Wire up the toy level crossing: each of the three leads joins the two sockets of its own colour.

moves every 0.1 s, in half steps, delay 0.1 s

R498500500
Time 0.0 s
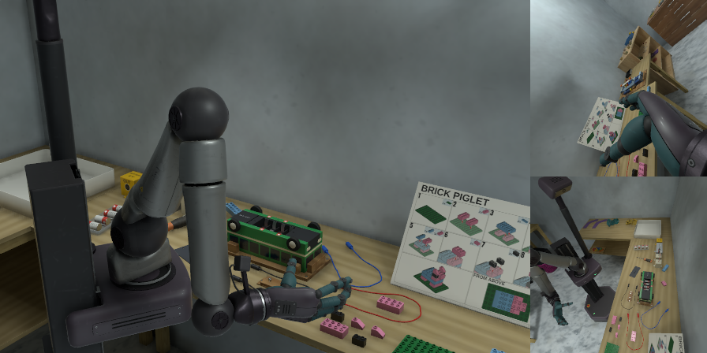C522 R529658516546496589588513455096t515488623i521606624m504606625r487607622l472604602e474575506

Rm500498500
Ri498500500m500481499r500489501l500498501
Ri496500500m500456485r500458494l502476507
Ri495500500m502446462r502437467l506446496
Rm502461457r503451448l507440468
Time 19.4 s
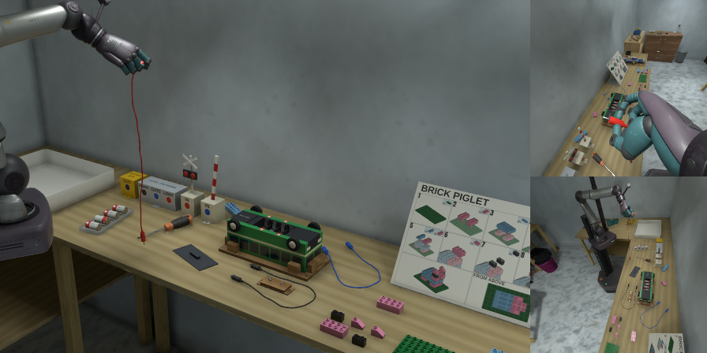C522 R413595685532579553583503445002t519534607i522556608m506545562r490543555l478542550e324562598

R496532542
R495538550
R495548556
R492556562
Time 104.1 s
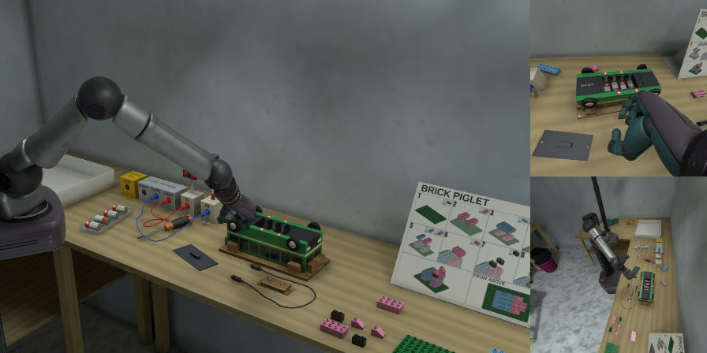C522 R482700641469590532586512549014t517526606i517568608m506543574r490541566l478539560e409596587

R535596409518456476500
R522610436512466483500
R510612461507480489500
R502592482503490494500
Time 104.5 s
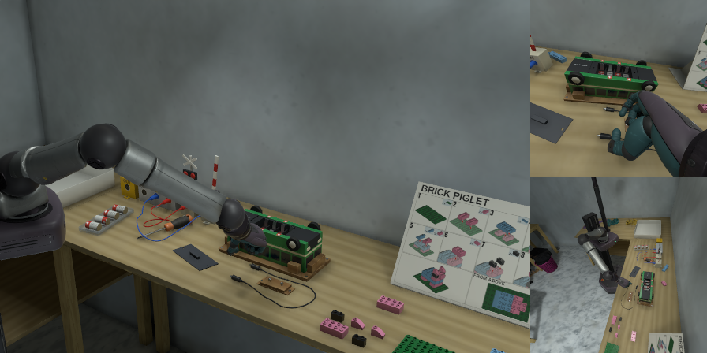C522 R486715631472590532577501564014t517526606i517568608m506543574r490541566l478539560e413617572

R497568494
R496538500
hold
hold
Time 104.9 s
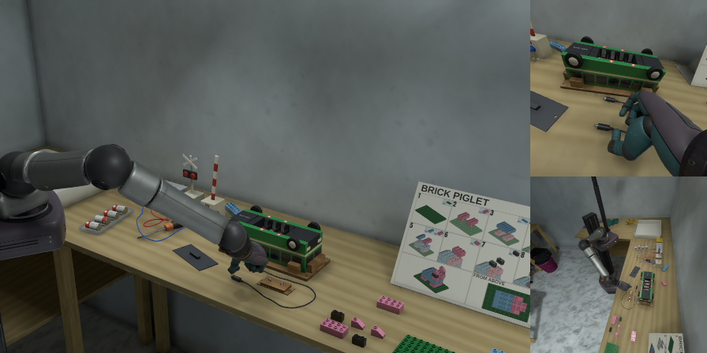C522 R486724630472590532576500565014t517526606i517568608m506543574r490541566l478539560e415624571

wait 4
R498498502
hold
hold
R495504506t500502500i500498500
R493514509t500506499i501494498m500500498r500500498l501500498
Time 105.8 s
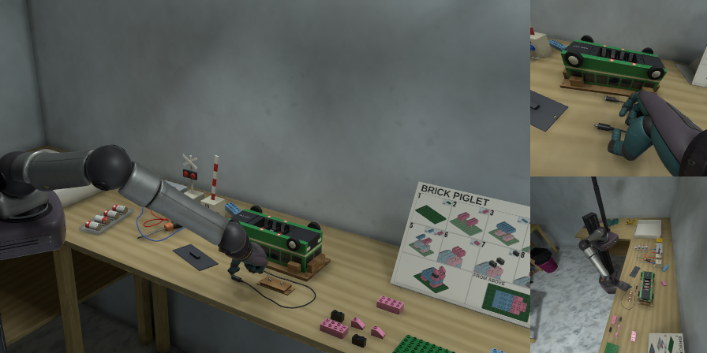C522 R486724631472591532576500565014t517526606i517567608m506543574r490541566l478539560e415624571

R487532515t500503499i500497499m500501500r500499500l501500500
R484546521t501506498i501494498m500500498r500500498l500500498
R482552520t500498501i499502501m500500501r500500501l500500501
R484550521
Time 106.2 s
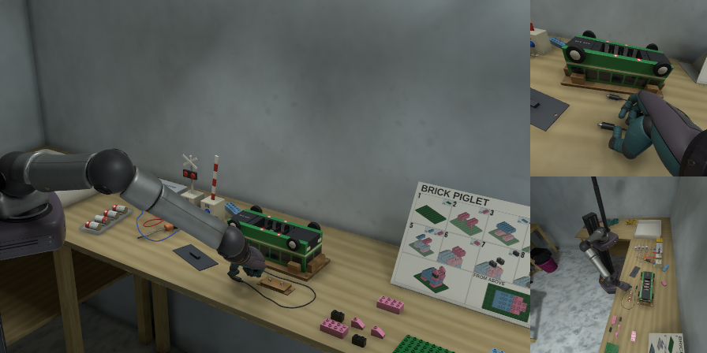C522 R484731634472590532576500565008t518531605i518563607m507543573r490540565l479539559e417628571

R487538515
R489528511i500501501
hold
hold
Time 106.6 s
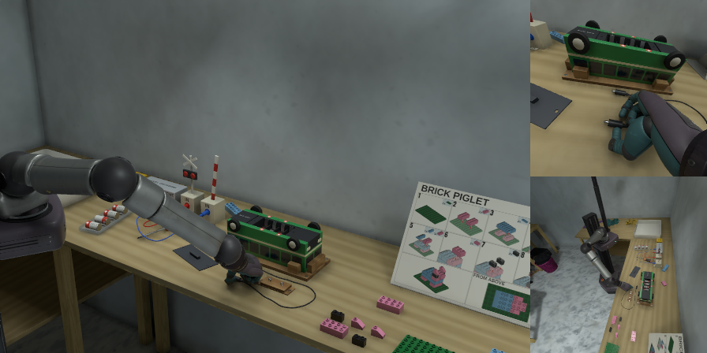C522 R482735635472590532576500565011t517528606i518565608m507543574r490540566l479539559e418632571

hold
hold
R496502500t500505500i500495500
hold
R496502498i500495500
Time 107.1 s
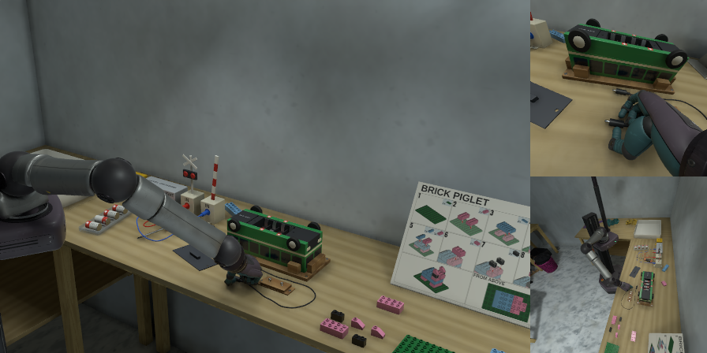C522 R482736635472591532576500565005t517532606i518561608m507543574r490540566l479539559e418632571

Ri501494500
R498500500t500501500
Rt501501499i501496498
Rt501511493i502489492m500500498r500500498l500500498
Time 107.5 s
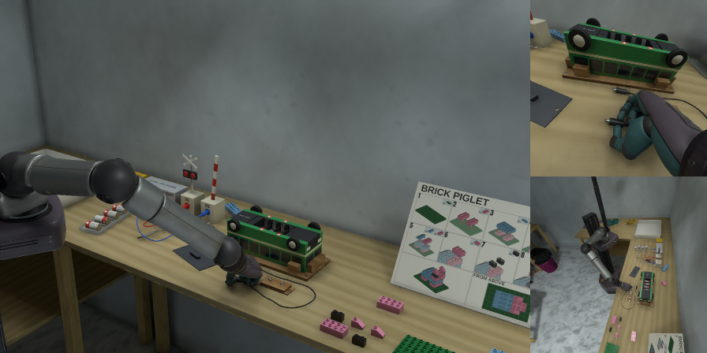C522 R482736635472591532576500565003t518533606i519558608m507543574r490540566l479539559e417632571

Rt503520488i504482487m500500497r500500497
Rt503521486i505481486m500500497r500500497l501500497
Rt503523486i505479487m500500497r500500497
Rm500500497r500500497l501501498
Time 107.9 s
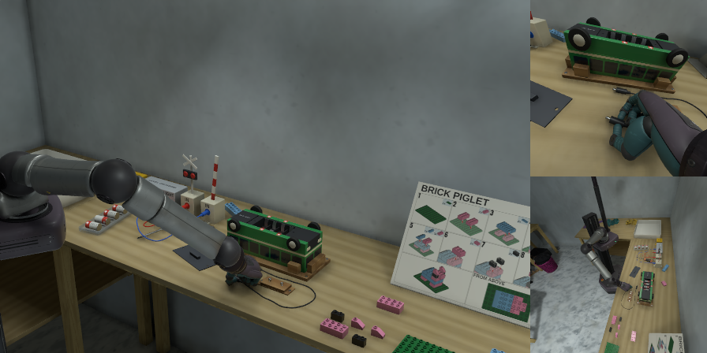C522 R482736635472591532576500565000t519535605i519557607m507543570r490540562l479539556e418632571

Rt501519489i504482489m500500497r500500497l500500498
R498498500t500515492i503486492m500500497r500500497l500500498
R498492500t500512493i503488493m500500497l500500498
R498480500m500500497r500501497l500501498
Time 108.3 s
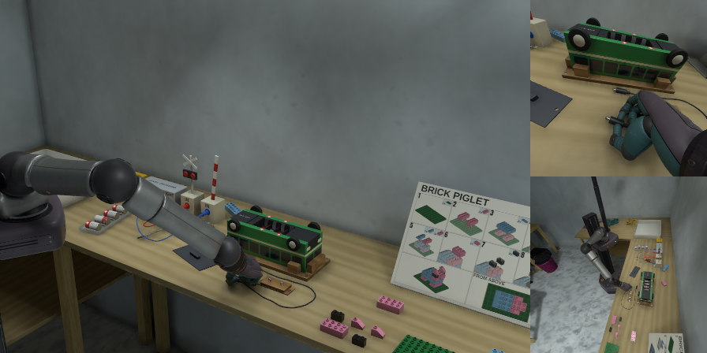C522 R482736635472591532576500565001t518534606i518557608m507543566r490540559l479540553e417632571

R502456500m500500497l500501498
R508428499
R522400498500504500500m500501499r499501499l500501499
R536378497500510500500
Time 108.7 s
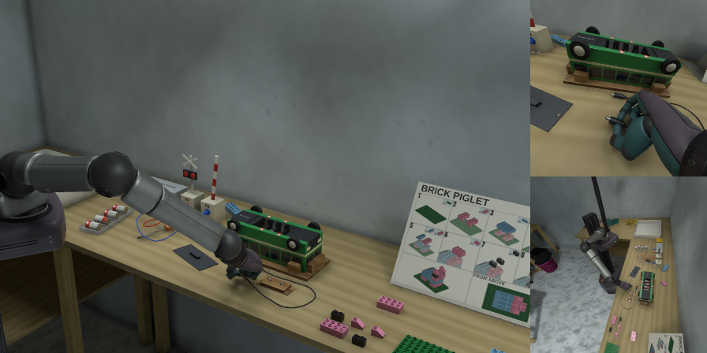C522 R484727635472591532576500565001t518534606i518557608m507544563r490541557l478541552e416625571

R555368497498514502500
R567364496498518502500t500513493m500501499r500502499
R575364495500522504500
R577364497502522504500
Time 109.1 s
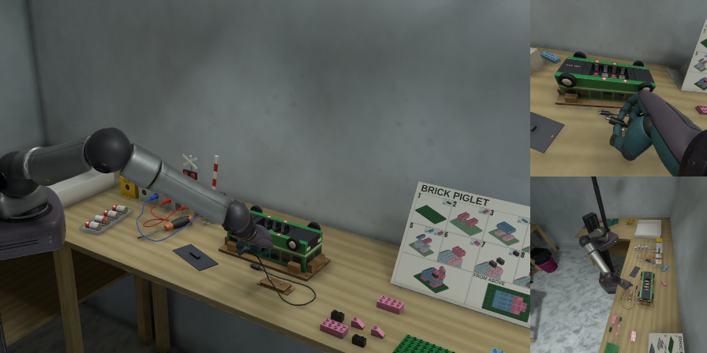C522 R493707634474591534582502558002t518534606i519557608m507545562r490543556l478542551e415613577

R570366501503524506500
R559368510505524507500
R540370524507524507500
R521374536507524507500
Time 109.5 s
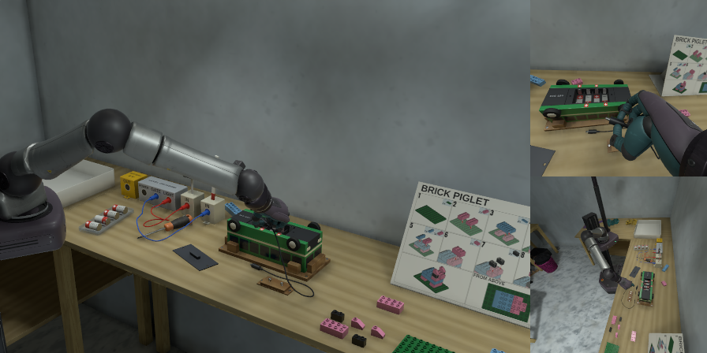C522 R504686635476589539588503546002t518534606i519557608m507545562r490543556l478542551e414604584

R503378549507522507500
R491380557506524505500
R480382564506524505500
R472382568508524505500
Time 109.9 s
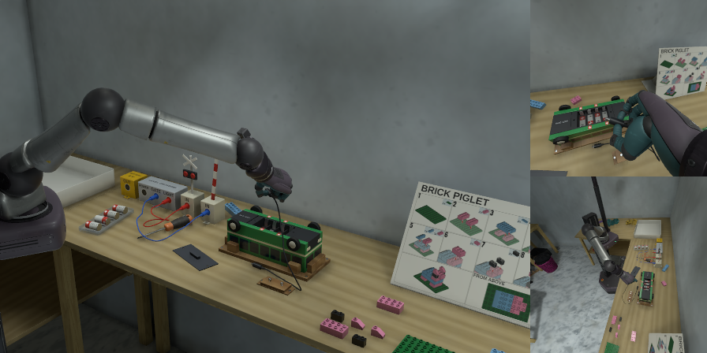C522 R504665645479586546594505533002t518534606i519557608m507545562r490543556l478542551e408593591

R468380567508524505500
R466378565508524505500
R464376561507524507500
R465374557510522505500
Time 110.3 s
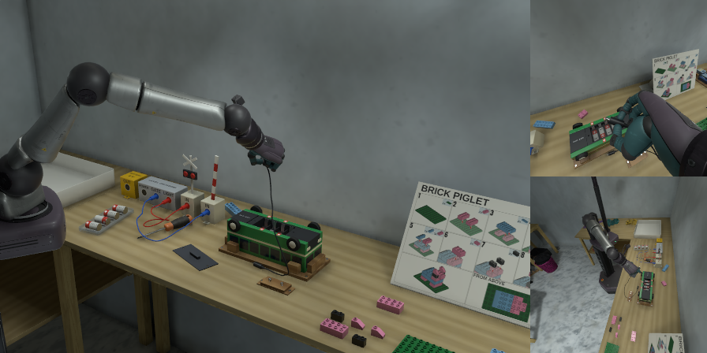C522 R499648654483584551597506522002t518534606i519557608m507545562r490543556l478542551e399581598

R469370551510522505500
R472368544510524505500
R472368538510524505500
R469372531510524505500
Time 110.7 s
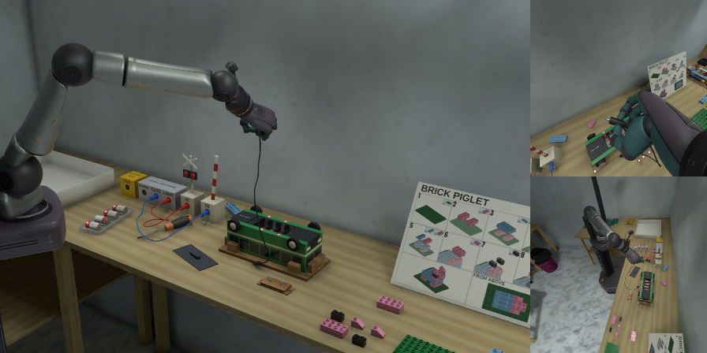C522 R495628662487581558599508510002t518534606i519557608m507545562r490543556l478542551e389572606

R464380525508524503500
R458388520506524503500
R450398515502522502500
R443406513500522504500
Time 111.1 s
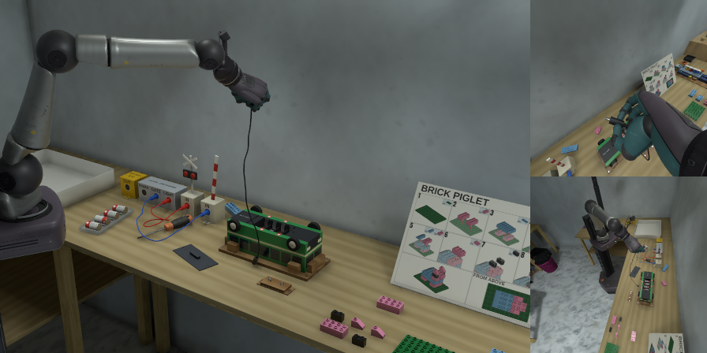C522 R490610666494579562600510497002t518534606i519557608m507545562r490543556l478542551e379566611

R433418510500522504500
R421428509500524504500
R409440510500524504500
R397452510500524502500
